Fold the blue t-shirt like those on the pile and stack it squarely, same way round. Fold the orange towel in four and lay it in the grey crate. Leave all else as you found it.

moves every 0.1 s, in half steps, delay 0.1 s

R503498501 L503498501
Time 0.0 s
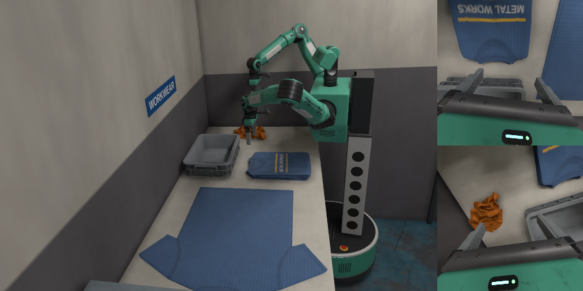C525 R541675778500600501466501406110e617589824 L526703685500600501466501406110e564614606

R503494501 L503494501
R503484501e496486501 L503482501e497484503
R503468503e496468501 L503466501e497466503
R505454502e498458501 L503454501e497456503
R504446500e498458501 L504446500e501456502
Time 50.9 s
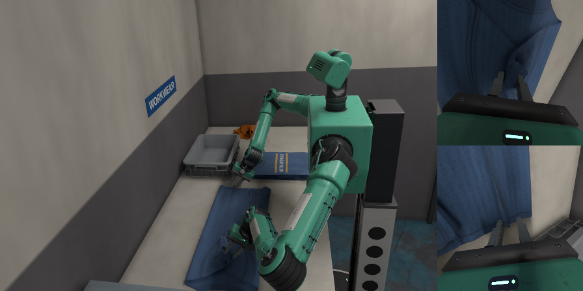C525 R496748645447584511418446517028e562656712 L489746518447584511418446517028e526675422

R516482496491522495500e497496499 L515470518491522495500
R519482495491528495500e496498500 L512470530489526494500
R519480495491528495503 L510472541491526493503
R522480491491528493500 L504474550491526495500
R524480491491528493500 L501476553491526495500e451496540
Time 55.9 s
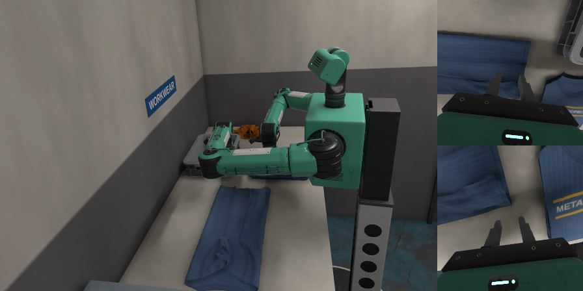C525 R543724635500600500531500595037e578659721 L492716633500600500531500595037e481656540

R490516497496494501504 L494520517496494501503
R489522498496494501500 L494528522496494501500
R486526497496494501500 L491532521496494501500
R484530493496494501500 L489536521498492501500
R484532493496494501503 L489540521498492501500
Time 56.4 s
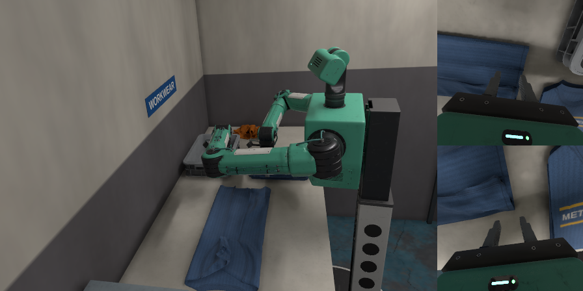C525 R540730634499600496526504597041e578663720 L489724639500600497526503597040e484660548

R487532494496494501500 L491542521496494501500
R490534495496494501500 L492544523497494503500
R490536497496494501500 L493546520497494503500
R492538497498494501500 L494548517498496501500
R494536496e493512494 L494548513500498500500
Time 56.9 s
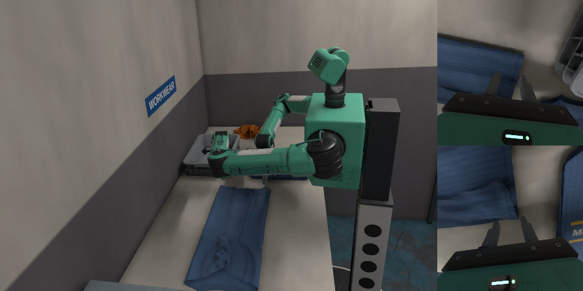C525 R536741634499600493520507598044e578668719 L487737646499600493520507598040e490667556

R496534495 L493546509
R497532497 L497544508
R498530501 L498542507
R500526500 L500536504e514512518
R501522497 L501530502e511510513
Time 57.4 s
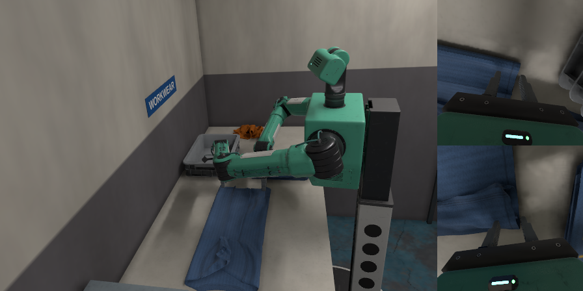C525 R535750634499600493520507598044e577672718 L486750648499600493520507598040e494673561

R501512497 L499516498
hold
hold
hold
R501500497
L501500497
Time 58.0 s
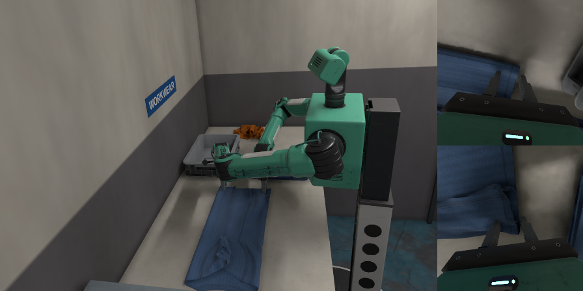C525 R535752634499600493520507598044e577673718 L485752649499600494520506598040e495674561

R501502497 L501504497
R501504497 L503504497
R501506497 L503504497
R501504497 L501506497
R501504497 L501506497
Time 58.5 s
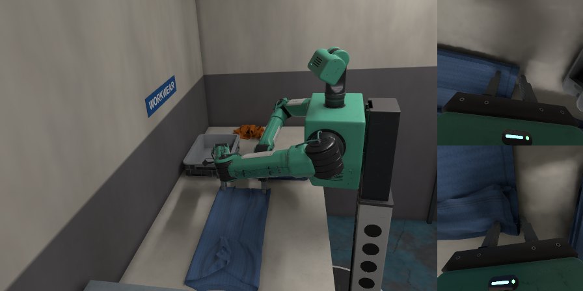C525 R535753633499600493520508598044e577673717 L485753648499600494520506598040e495675561

R501504497 L501504497
R501504497 L501504497
R501504497 L501504497
R501504497
L501502497
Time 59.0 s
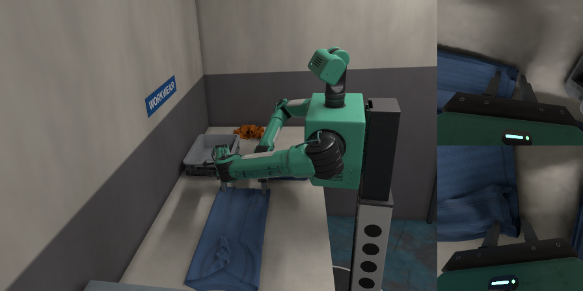C525 R535754633499600493520508598044e577674717 L485755648499600494520507598040e495675562

hold
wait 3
R502502499500500500493 L501502497500498500496
R501504497 L500502496
R500504496500500500495 L500504494500500500492
R500502494 L500504494
